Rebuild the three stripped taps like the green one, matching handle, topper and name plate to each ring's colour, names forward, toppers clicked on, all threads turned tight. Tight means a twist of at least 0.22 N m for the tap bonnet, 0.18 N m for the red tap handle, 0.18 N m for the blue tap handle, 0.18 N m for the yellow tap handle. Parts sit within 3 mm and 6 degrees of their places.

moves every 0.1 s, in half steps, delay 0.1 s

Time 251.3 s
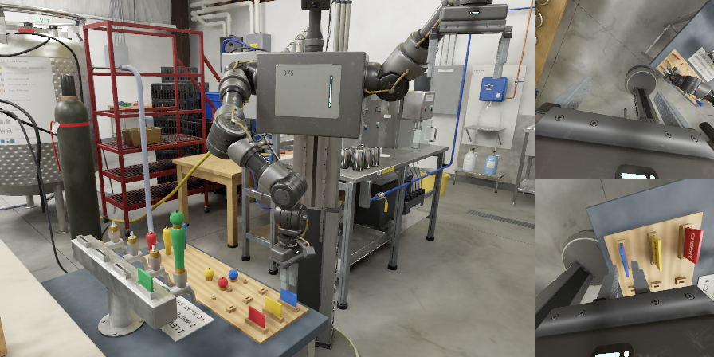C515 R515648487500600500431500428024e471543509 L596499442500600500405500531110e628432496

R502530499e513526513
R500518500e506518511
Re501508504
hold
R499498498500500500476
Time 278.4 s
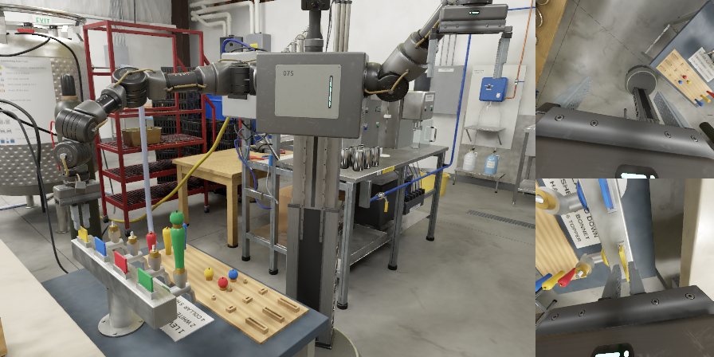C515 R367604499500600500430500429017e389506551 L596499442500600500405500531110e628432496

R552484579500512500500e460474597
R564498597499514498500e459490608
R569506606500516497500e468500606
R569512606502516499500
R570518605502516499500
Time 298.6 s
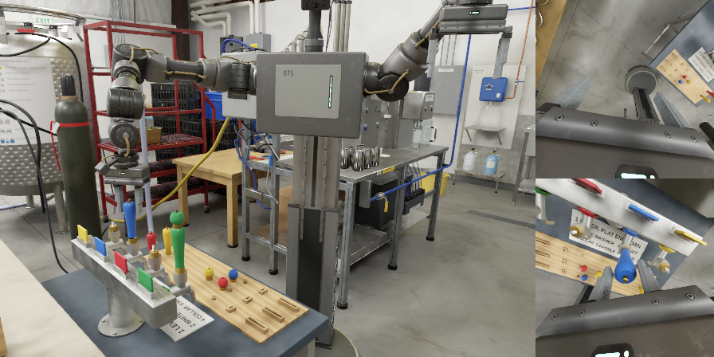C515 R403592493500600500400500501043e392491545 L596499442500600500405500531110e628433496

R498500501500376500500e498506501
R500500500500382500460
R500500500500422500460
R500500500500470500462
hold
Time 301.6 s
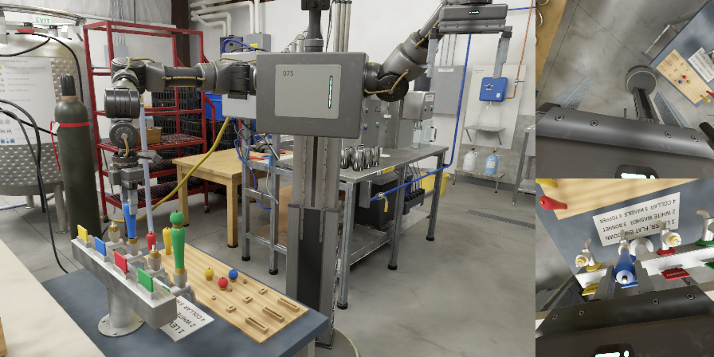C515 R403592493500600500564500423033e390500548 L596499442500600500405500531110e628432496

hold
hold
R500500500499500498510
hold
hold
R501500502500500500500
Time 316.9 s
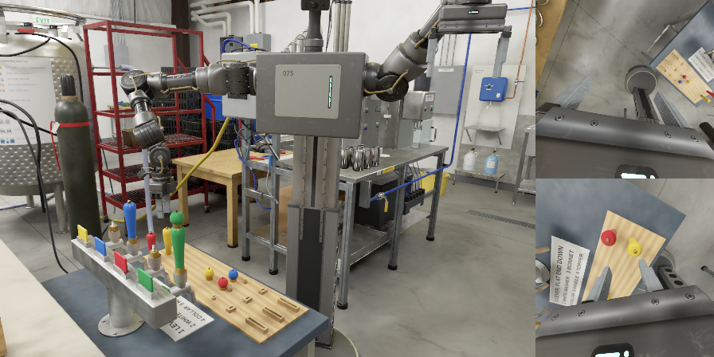C515 R407622564500600500505500600048e379510600 L596499443500600500405500531110e628432496

R502546522500462500500
R501526504500484500500
R499512498
hold
hold
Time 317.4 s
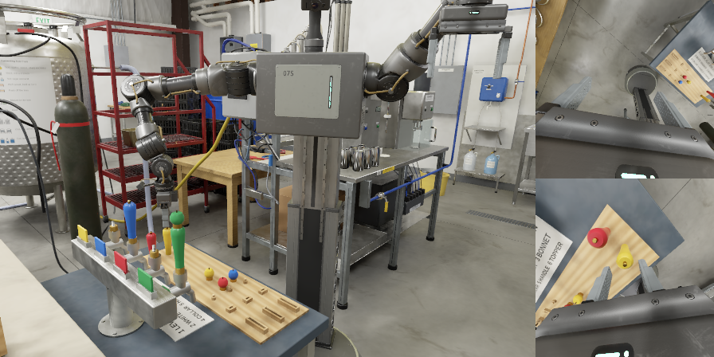C515 R406631569500600500480500598048e379514600 L596499442500600500405500531110e628432496

hold
hold
hold
R500516500e504518502
R501536502
R501548504
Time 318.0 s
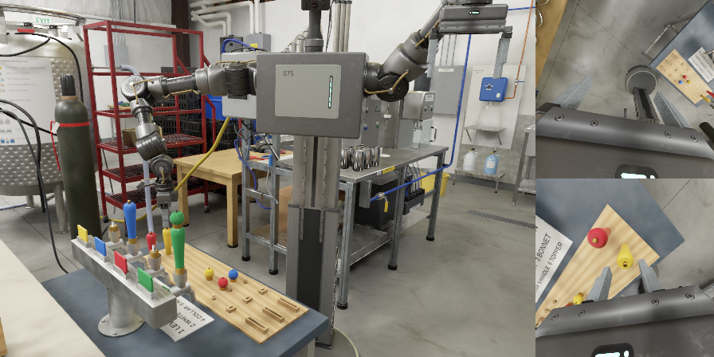C515 R406632568500600500481500598048e379515600 L596499442500600500405500531110e628432496

R499546498
R502536499
R502526499
R500512500
hold
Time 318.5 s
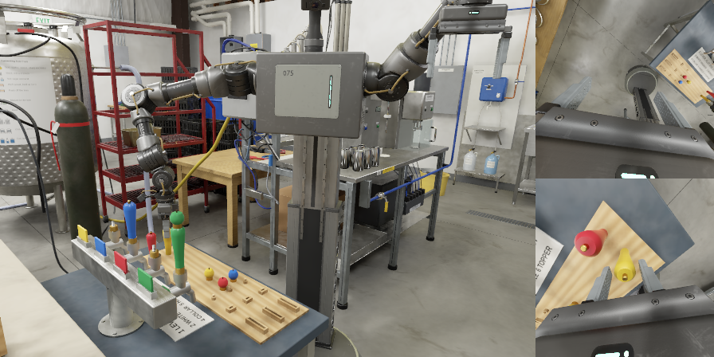C515 R407643568500600500480500598048e381522595 L596499442500600500405500531110e628432496

hold
R500500500498498501460
R500500500500498500460
R500500500500500500460
R500500500500500500467
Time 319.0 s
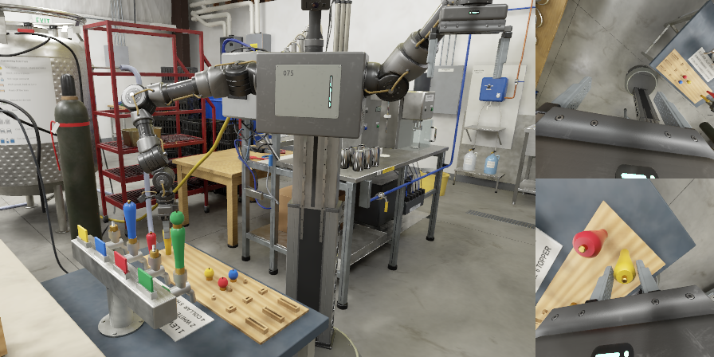C515 R407643569500600500480500598033e381522596 L596499442500600500405500531110e628432496

hold
hold
R500500500
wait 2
R500476500500498500500
R502450499500490500500
R499418496500460500500
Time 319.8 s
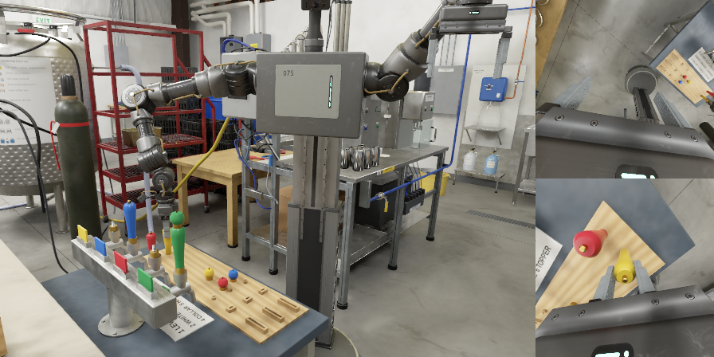C515 R407642569500600500479500598033e380521597 L596499442500600500405500531110e628432496

R498396488500426500500
R494386477500406500500
R489386465500400500500
R484390451500400500500
R480394441501398502500
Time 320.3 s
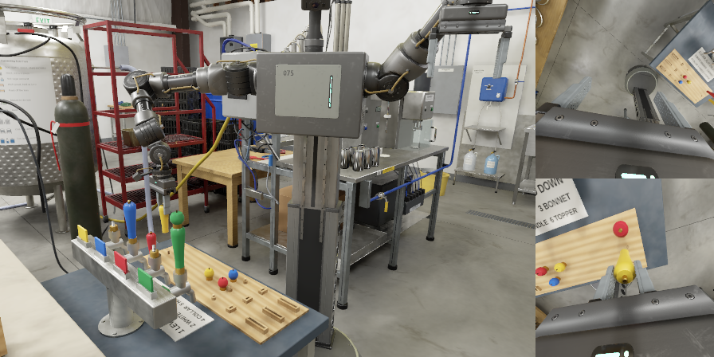C515 R405616564500600499426500568033e379509607 L596499443500600500405500531110e628432496

R475400428501398502500
R470408422503400500500e492474449
R466420414503398500500e495472440
R461432411500398500500e497470436
R457448406500400500500e500462428
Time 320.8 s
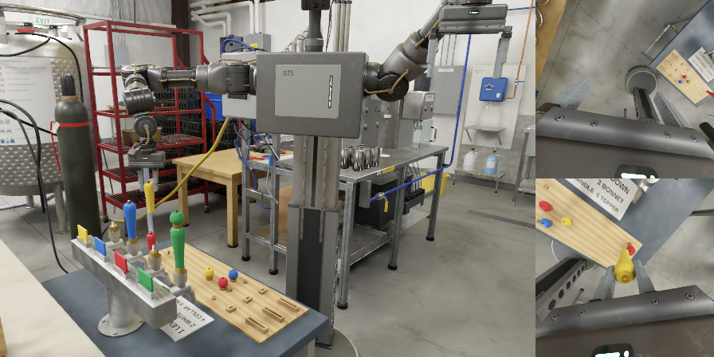C515 R399591546500600500401500484033e378503599 L596499442500600500405500531110e628432496

R452460403500400500500e504448417
R445472401498398501500e510448411
R443482402498402501500
R452502423498416501500
R467518447498434501500
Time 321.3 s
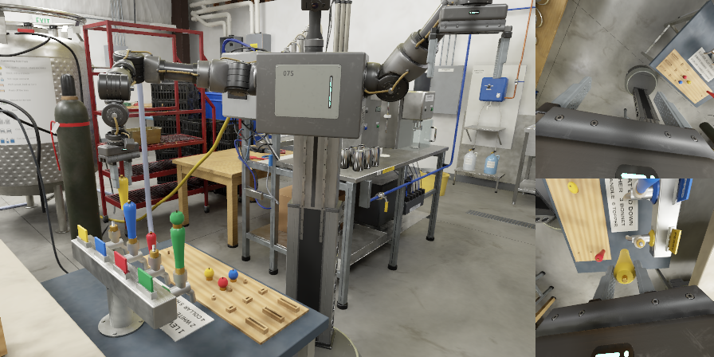C515 R386582521500600500450500413033e380492578 L596499442500600500405500531110e628432496

R483526476500456500500
R494524492500474500500
R500516500
hold
hold
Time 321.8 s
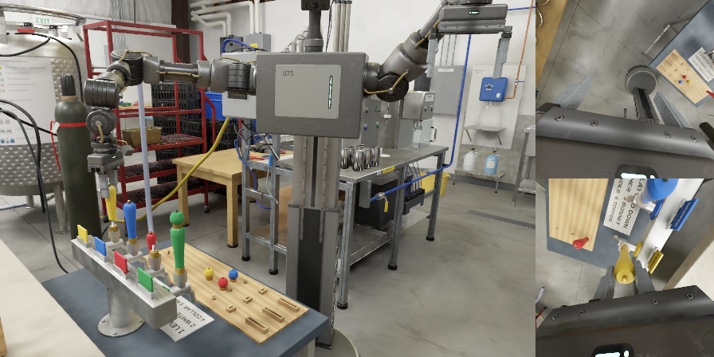C515 R381587514500600500484500401033e382493569 L596499442500600500405500531110e628432496

R501500502
hold
hold
hold
R500500500
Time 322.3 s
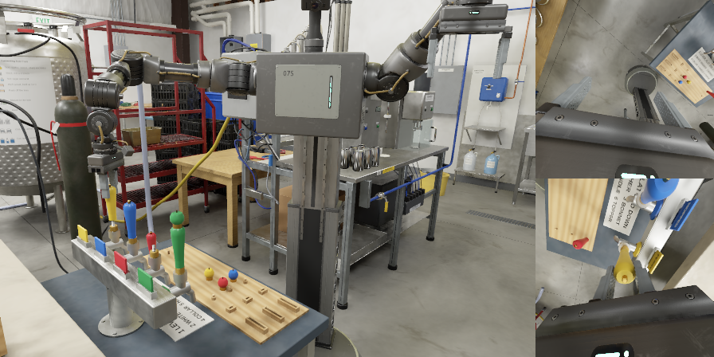C515 R381587514500600500484500401033e382493570 L596499442500600500405500531110e628432496

R500502500
R500506500
R500508500
R500508500
R500508500
R500508500
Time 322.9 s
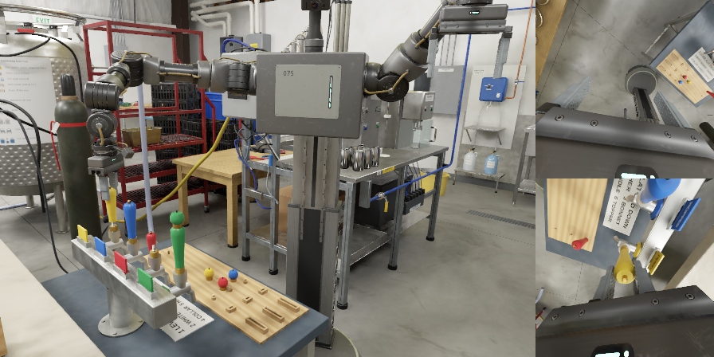C515 R381588514500600500484500401033e382494569 L596499442500600500405500531110e628432496

R501508502
R501508502
R501508502
R500506500
hold
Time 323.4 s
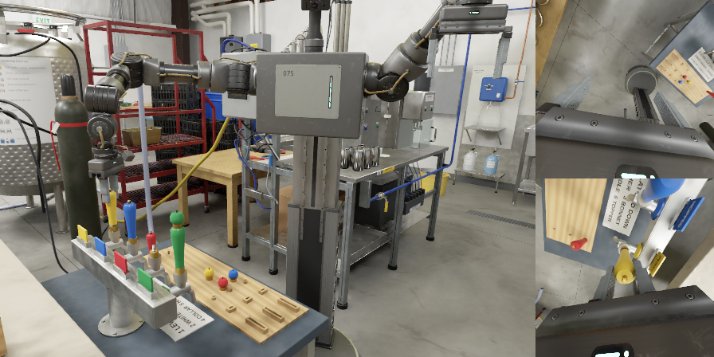C515 R381591514500600500484500401033e382495569 L596499442500600500405500531110e628432496

R500500500
hold
hold
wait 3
R500500500498548501500
R500500500498596501500
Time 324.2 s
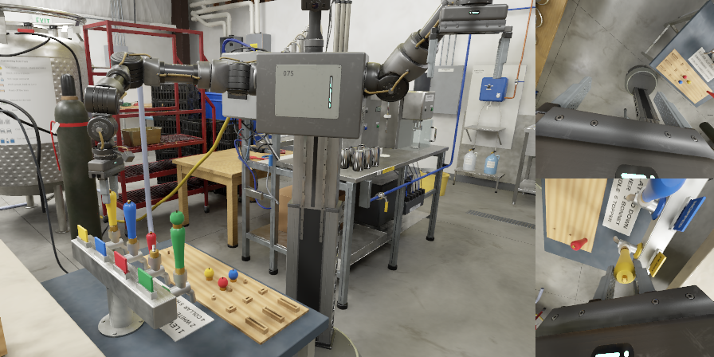C515 R381591514500600500473500404033e382496569 L596499442500600500405500531110e628432496

R500500500498620501500
R500500500498622501500
R500500500498622501500
R500500500500624500500e497504503
R500500500500622500500
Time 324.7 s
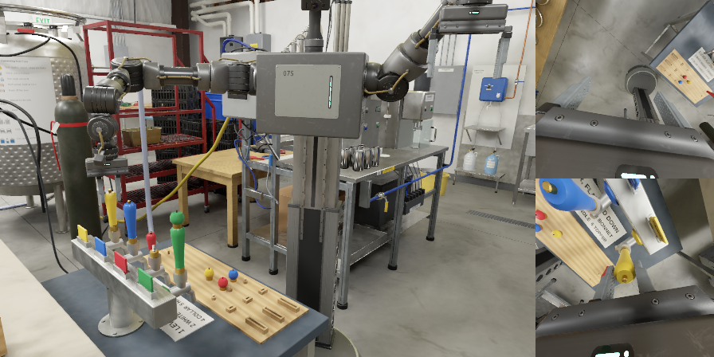C515 R381591514500600500405500468033e381499570 L596499442500600500405500531110e628432496

R500500500501622502500
R500500500501622502500e500508500
R500500500500624500500e498496501
R501500502500622500500
R501500502501622502500
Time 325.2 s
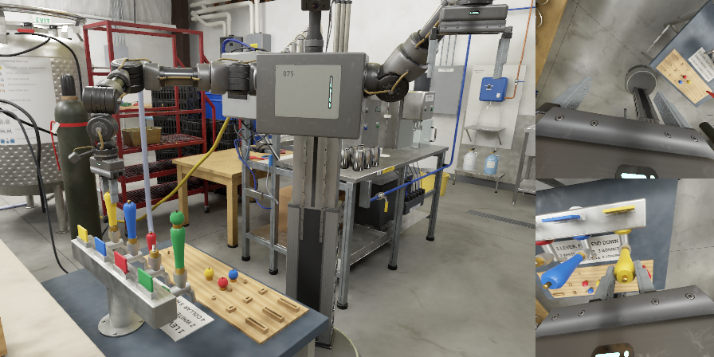C515 R381591514500600500428500570033e381500570 L596499442500600500405500531110e628433496

R500500500500622500500e500496500
R498500501500622500500
R501500502500622500500
R501500502500622500500e500500497 Le498500501
R500500500502622499500
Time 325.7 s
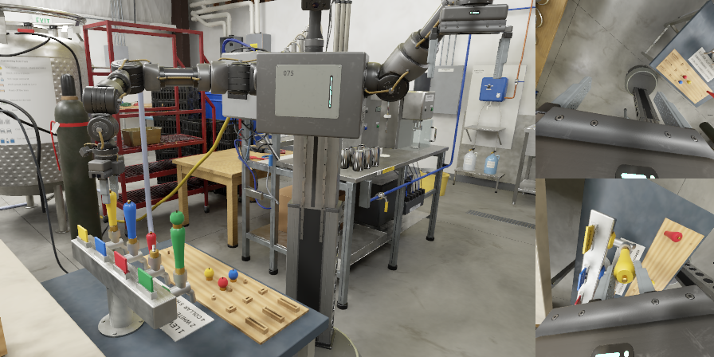C515 R381591514500600499528501596033e381501571 L596499442500600500405500531110e628432496

R500500500502624499500e502500496
R501500502500624500500
R501500502500624500500e500494500
R501500502500622500500
R501500502500622500500
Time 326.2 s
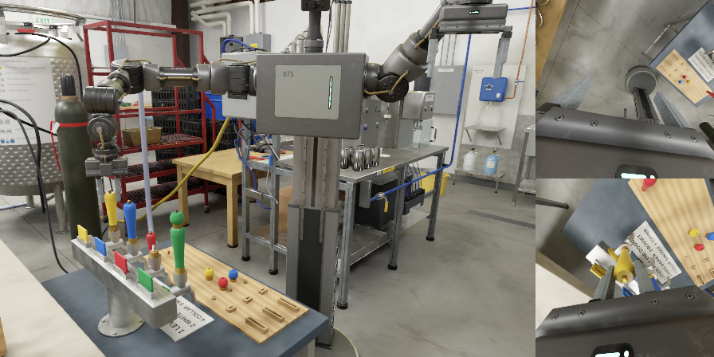C515 R381591514499600500600501509033e381500570 L596499442500600500405500531110e628432496

R500500500499622498500e500502503
R500500500499622498500e500492500
R500500500500622500500
R500500500500614500500
R500500500499576498500
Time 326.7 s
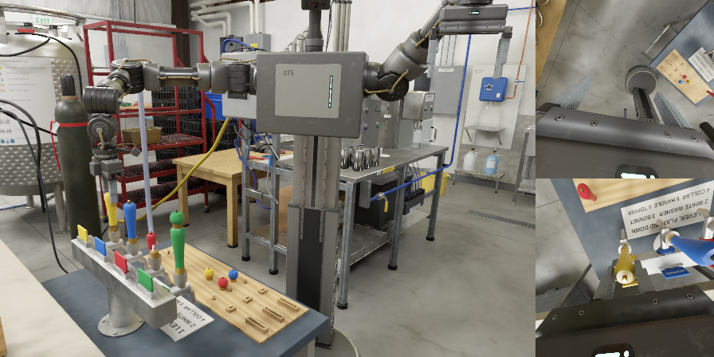C515 R381591514500600500556500417033e381501570 L596499442500600500405500531110e628432496

hold
hold
hold
R500500500500500500510
hold
hold
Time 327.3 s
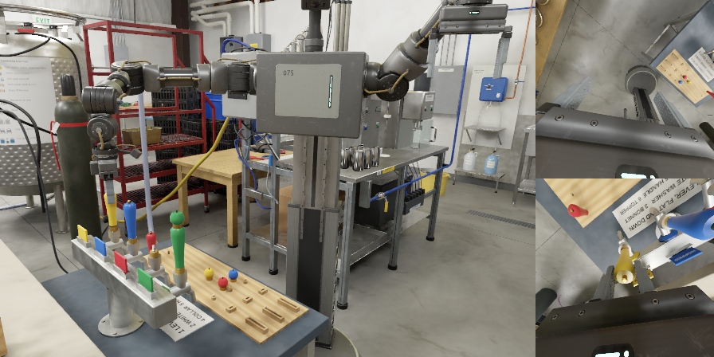C515 R381591514500600500544500410033e381502570 L596499442500600500405500531110e628432496

hold
R501500502
hold
R500500500500474500500
R500500500500426500500e499488498
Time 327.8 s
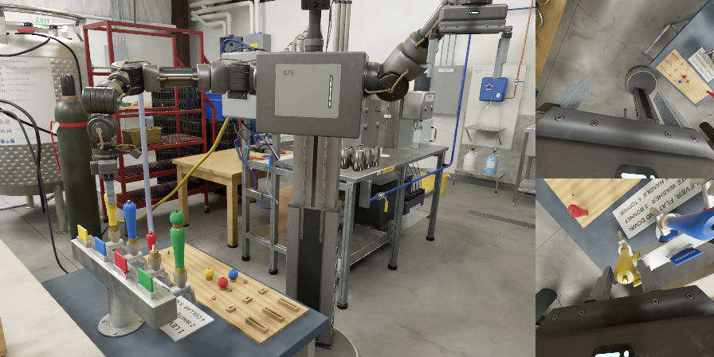C515 R381591514500600500544500410043e381502571 L596499442500600500405500531110e628432496

R500498500500390500500
R502498499500378500500
R500498500500374500500e502488496
R500500500500374500500
R500500500500374500500
